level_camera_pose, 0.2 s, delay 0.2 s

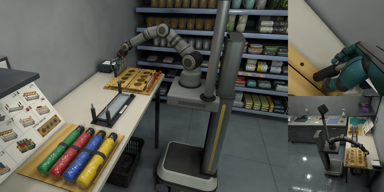R -236 587 1416, 0 100 0, -95 0 31, 34, tips 12 16 104, 18 63 105, 3 63 105. Base. Camera 1524, -1 51 86, 100 2 0
R441647604500600500405500531034t500500500i500500500m500500500 B500500500

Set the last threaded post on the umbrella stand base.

R441647604500600501405500531023t501507500i500492500m500492500
